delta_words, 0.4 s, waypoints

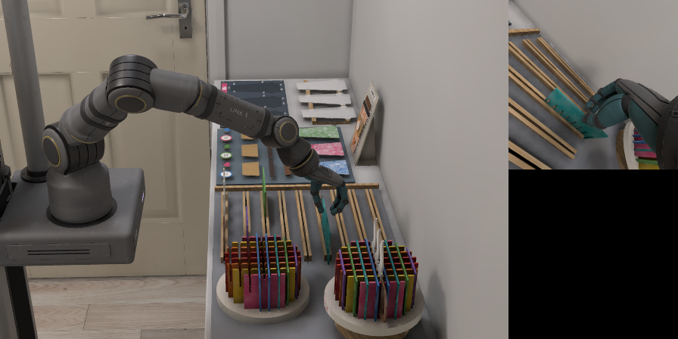R 151 905 1458, 0 100 0, 100 0 3, 12, tips 12 27 105, 18 51 105, 4 52 105. Base. Camera 1811, 0 49 87, 100 0 0

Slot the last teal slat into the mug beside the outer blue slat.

R left 1 down 29 near 1 open 1t500501500i500500500m500500500 B500500500
